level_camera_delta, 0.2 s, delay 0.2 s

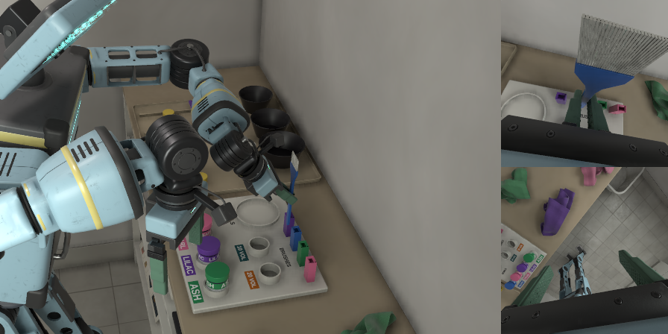R -77 753 806, 0 100 0, -37 0 -93, 110. L 137 1021 1322, 68 71 17, 25 -1 -97, 11. Base. Camera 1194, 3 58 81, 100 -4 0

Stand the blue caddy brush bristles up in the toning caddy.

R500500500 L523517500500500500496 B500500500
